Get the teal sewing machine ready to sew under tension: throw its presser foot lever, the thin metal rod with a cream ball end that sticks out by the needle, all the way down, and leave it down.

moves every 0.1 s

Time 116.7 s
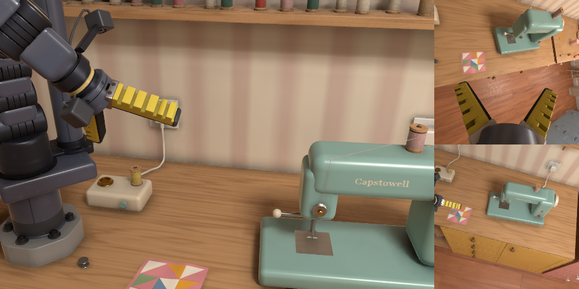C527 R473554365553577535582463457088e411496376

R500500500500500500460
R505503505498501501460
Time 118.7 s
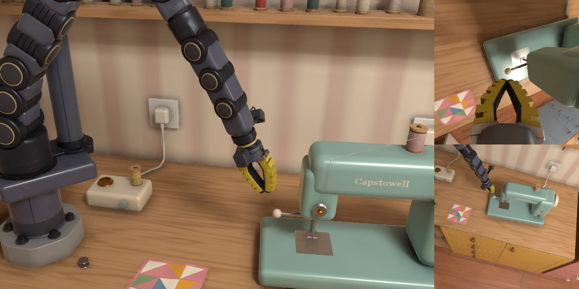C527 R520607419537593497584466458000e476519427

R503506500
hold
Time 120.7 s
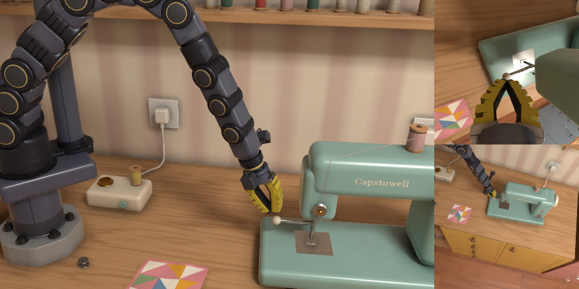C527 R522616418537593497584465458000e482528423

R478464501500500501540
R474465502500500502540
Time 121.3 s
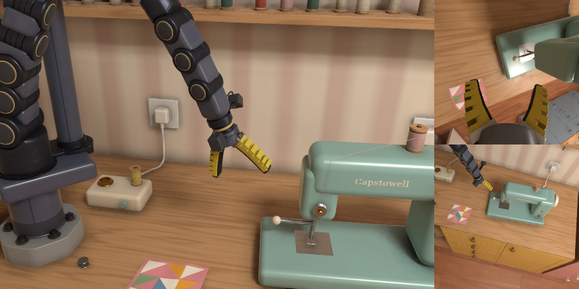C527 R507598419535594498585467458085e465510426

hold
hold
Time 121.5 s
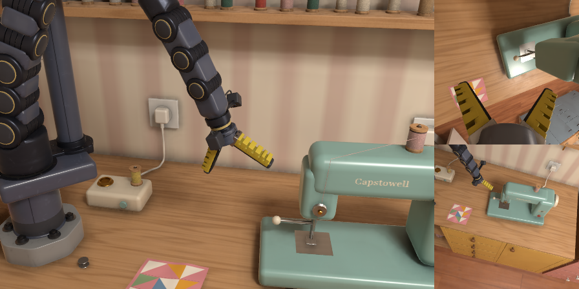C527 R507598419535594498585468458088e464509427

hold
hold
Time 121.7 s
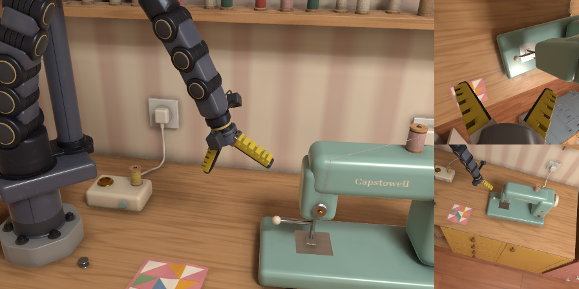C527 R507598419534594498585468458088e465510427

hold
hold
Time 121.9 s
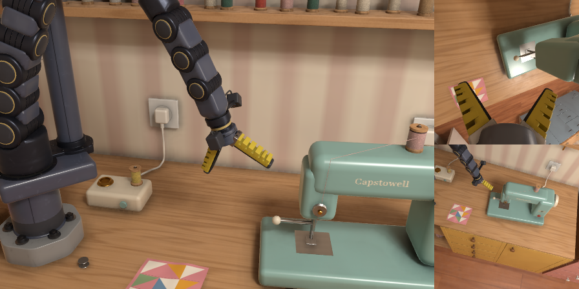C527 R507598419534594498585468458088e465510427

hold
hold
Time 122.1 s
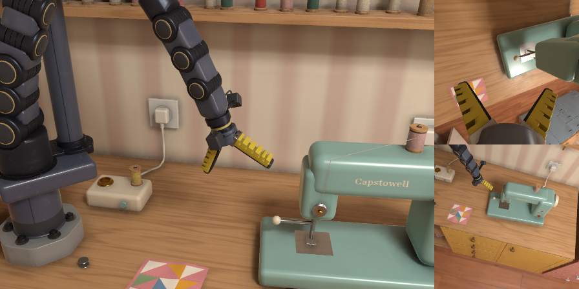C527 R507598419534594498585468458088e465510427

hold
hold
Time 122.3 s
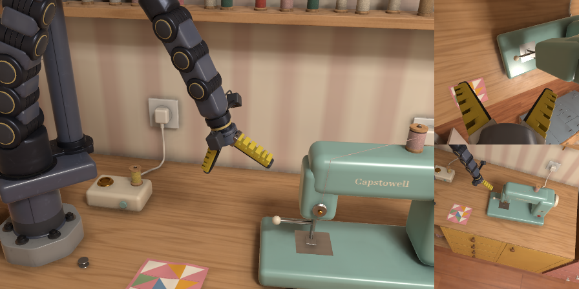C527 R507598419534594498585468458088e465510427

hold
hold
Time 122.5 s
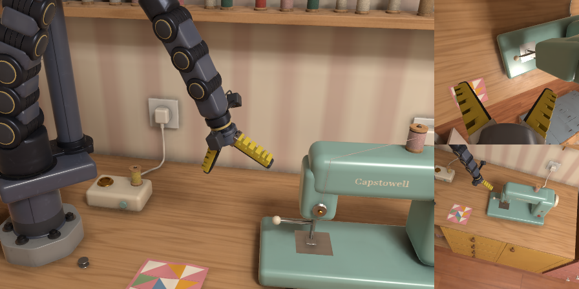C527 R507598419534594498585468458088e465510427

hold
hold
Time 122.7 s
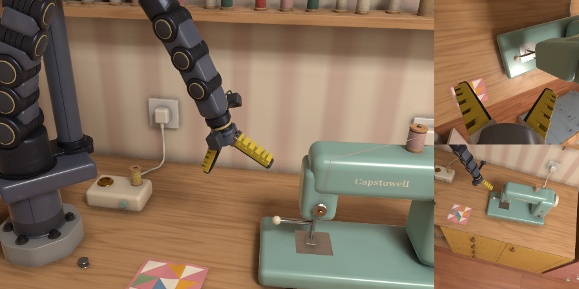C527 R507598419534594498585468458088e465510427

done
